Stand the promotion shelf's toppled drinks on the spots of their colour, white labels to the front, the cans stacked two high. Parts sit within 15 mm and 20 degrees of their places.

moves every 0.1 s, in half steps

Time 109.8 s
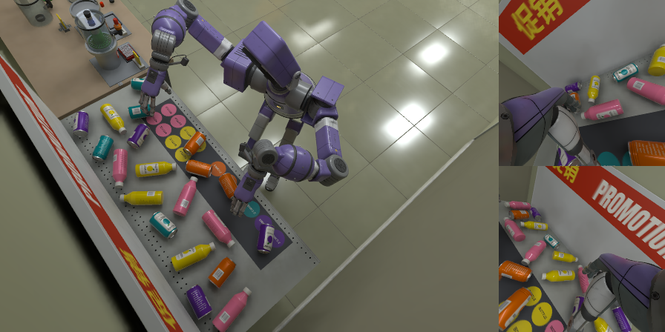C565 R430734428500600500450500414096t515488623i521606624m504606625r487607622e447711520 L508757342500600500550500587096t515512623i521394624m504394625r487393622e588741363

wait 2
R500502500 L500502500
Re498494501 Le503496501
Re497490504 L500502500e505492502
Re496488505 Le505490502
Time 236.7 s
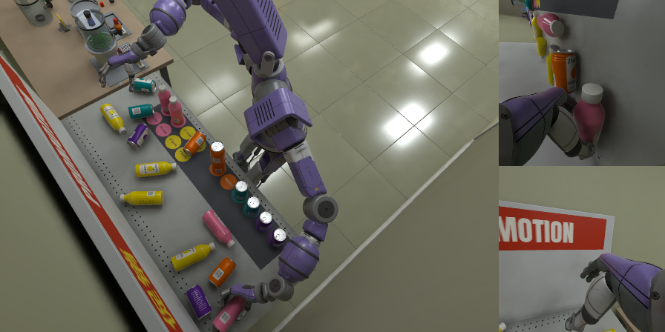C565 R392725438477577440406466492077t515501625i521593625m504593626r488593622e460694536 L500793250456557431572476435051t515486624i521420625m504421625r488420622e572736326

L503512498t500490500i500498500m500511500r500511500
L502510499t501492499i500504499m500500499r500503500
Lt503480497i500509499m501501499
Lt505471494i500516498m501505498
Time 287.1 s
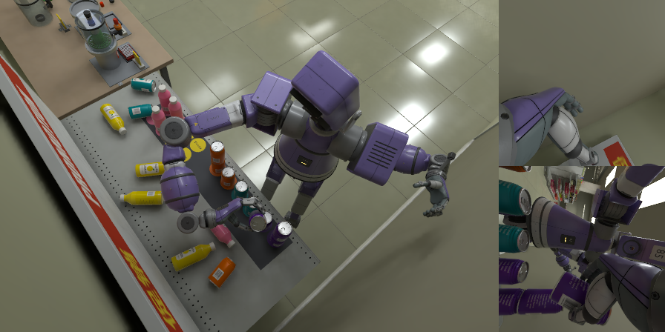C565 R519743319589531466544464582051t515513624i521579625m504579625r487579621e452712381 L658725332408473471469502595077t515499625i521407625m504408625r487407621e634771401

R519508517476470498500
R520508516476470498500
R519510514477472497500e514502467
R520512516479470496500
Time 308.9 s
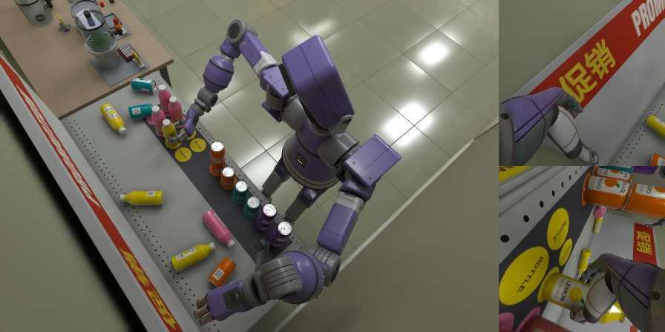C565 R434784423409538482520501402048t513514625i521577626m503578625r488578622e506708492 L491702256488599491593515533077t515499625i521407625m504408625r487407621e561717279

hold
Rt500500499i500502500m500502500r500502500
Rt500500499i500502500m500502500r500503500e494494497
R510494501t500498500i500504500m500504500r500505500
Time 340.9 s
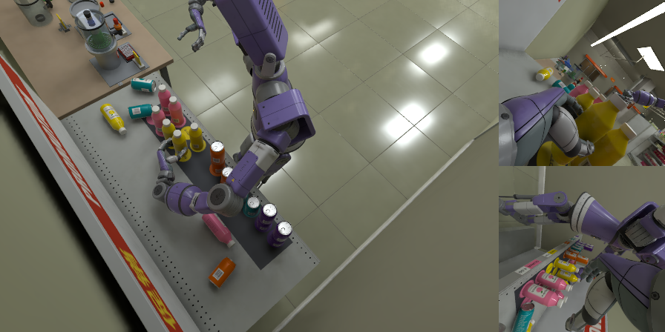C565 R448746518439536429576500435077t515501624i521593626m504593626r488594621e520692559 L443777406559516579580504440047t515485624i521423625m504423625r487424621e493734332

L500520504
L499524503500502500500
L500522500
L500520500
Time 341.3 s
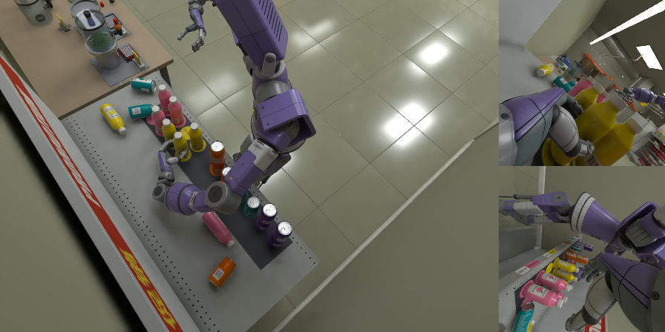C565 R448746518439536429576500435077t515501624i521593626m504593626r488594621e520692559 L443782406560516578579504439047t515485624i521423625m504423625r487424621e491737335

L500514500t504471493
L500510500
hold
hold
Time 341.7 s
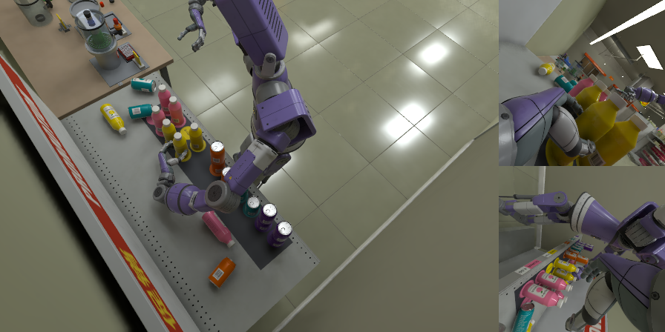C565 R448746518439536429576500435077t515501624i521593626m504593626r488594621e520692559 L443783406560516578579504439047t517485624i521423625m504423625r487425621e491739336

hold
L502502499500498500500t500485498i500508499m500505499r500501500
Lt499500500i500501500m500500501r500499500
L500500500500498500500t500501500i500499500m500499500
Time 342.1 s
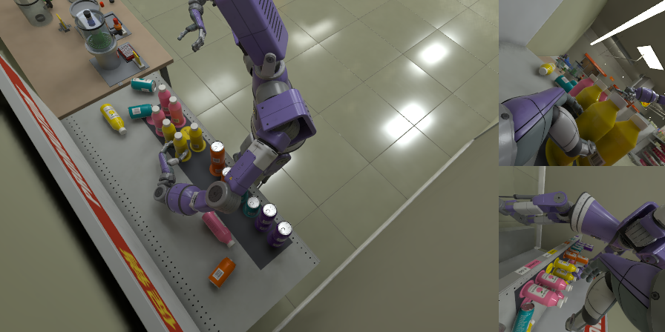C565 R448746518439536429576500435077t515501624i521593626m504593626r488594621e520692559 L443784406559516579580504440050t517487625i521422625m504422626r487424621e491739336

Lt500501500i500499500m500498500r500498500
Lt500501500i500498500m500498500r500498500
L498500497m500498500r500498500
L492496490t499507500i500493500m500493500r500492500
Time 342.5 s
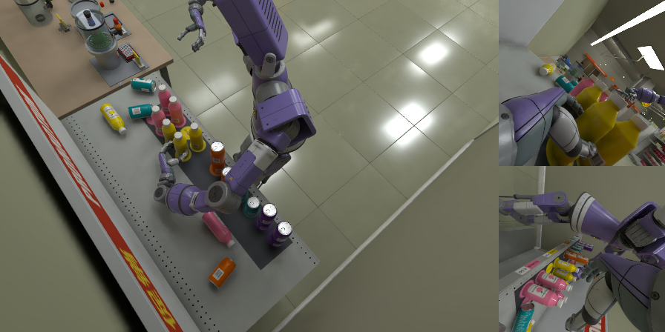C565 R448746518439536429576500435077t515501624i521593626m504593626r488594621e520692559 L443784406559516579580504440054t517489625i521419625m504420626r487422621e492739336

L485490481500502500500t499510500i500488500m500488500r500487500
L478484469499502503500t499511500i500488500m500488500r500486500
L476480461499502507500t499506500i500493500
L486484467497502520500
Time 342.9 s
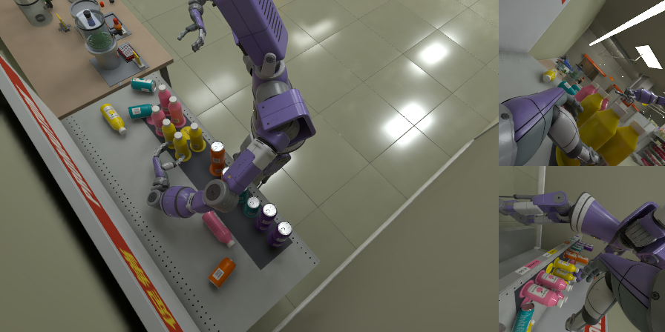C565 R448746518439536429576500435077t515501624i521593626m504593626r488594621e520692559 L438780399559519578579507439078t516500625i521407626m504407626r487407621e490737336

L502494476495504532500
L513498479495506537500
L515496478495506537500
L516496475493508536500
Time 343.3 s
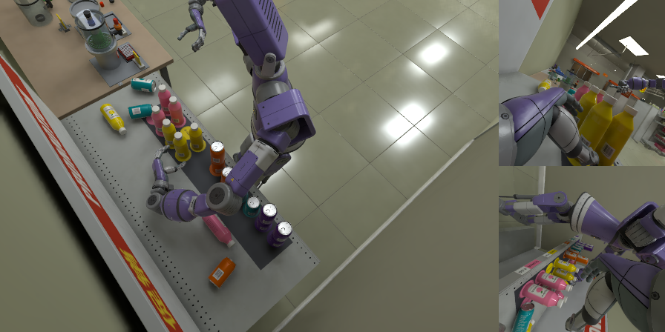C565 R448746518439536429576500435077t515501624i521593626m504593626r488594621e520692559 L440780394554538575572526435079t515500625i521406626m504407626r487407621e492735333

L517496472493510536500
L518494471492510534500
L519496469492512534500
L521496468491514533500
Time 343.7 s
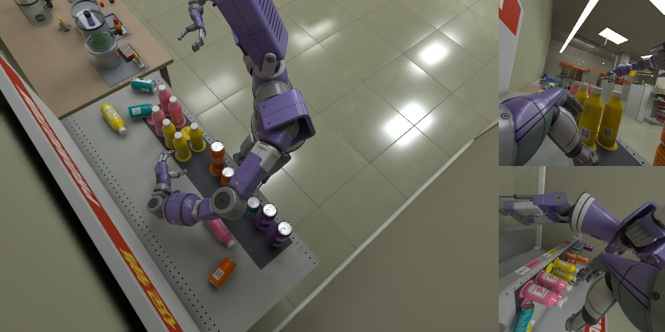C565 R448746518439536429576500435077t515501624i521593626m504593626r488594621e520692559 L444780387548556568557539428079t515500625i521406626m504407626r487407621e496732328

L523496467491514533500
L523494464491516533500
L522494462490516531500
L522496461488518532500
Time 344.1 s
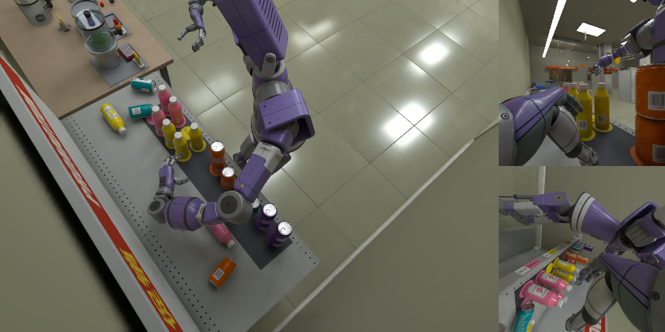C565 R448746518439536429576500435077t515501624i521593626m504593626r488594621e520692559 L448779379540570559540545420079t515500625i521406626m504407626r487407621e501728324

L523496460488520532500e516474484
L523496460489520529500
L524494457489520529500
L526496456488522527500
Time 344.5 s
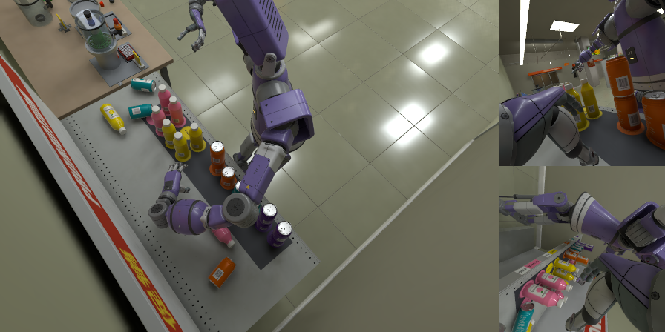C565 R448746518439536429576500435077t515501624i521593626m504593626r488594621e520692559 L453779370530583547516544412079t515500625i521406626m504407626r487407621e505723320

L524494457487524526500
L525494454487526526500
L525496454489526525500
L526496451488526523500
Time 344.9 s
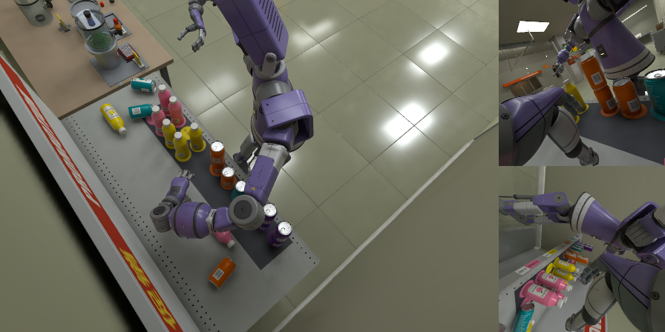C565 R448746518439536429576500435077t515501624i521593626m504593626r488594621e520692559 L459778358519592533488536407079t515500625i521406626m504407626r487407621e510719317

L526496451488526523500
L524496452487528521500
L525496454487530518500
L526494451487530518500
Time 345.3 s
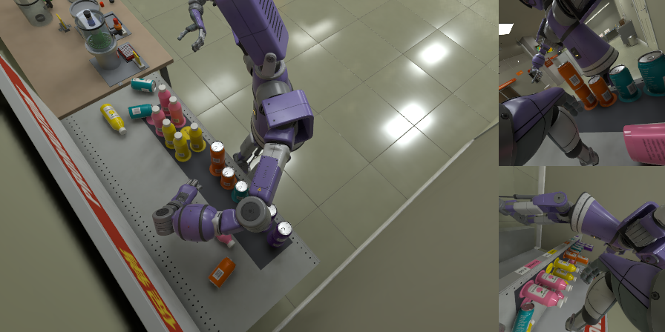C565 R448746518439536429576500435077t515501624i521593626m504593626r488594621e520692559 L464778347509597521463523410079t515500625i521406626m504407626r487407621e515716315

L526496451487530518500
L523496451486532517500
L523496451487534514500
L524496452488532511500
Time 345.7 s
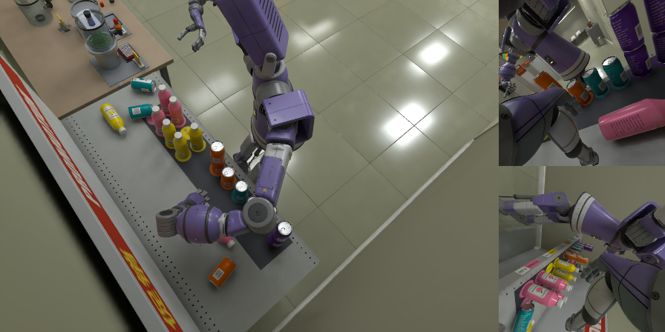C565 R448746518439536429576500435077t515501624i521593626m504593626r488594621e520692559 L468777335501599511440509420079t515500625i521406626m504407626r487407621e519713313

L523498451486534512500
L523498451486534512500
L524496452487534510500
L522496453488534507500
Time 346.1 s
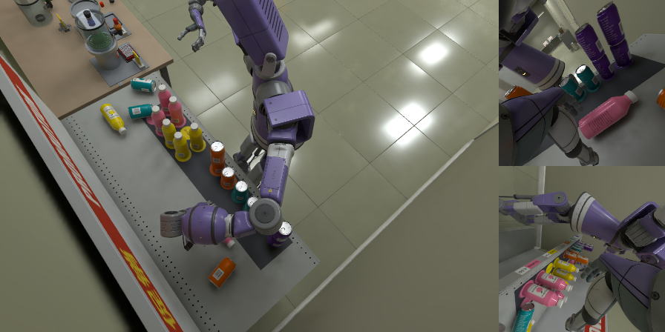C565 R448746518439536429576500435077t515501624i521593626m504593626r488594621e520692559 L473776326494600503424498436079t515500625i521406626m504407626r487407621e523711312

L521498452488536507500
L520498454490536506500
L521498456489536504500
L521498456488536502500
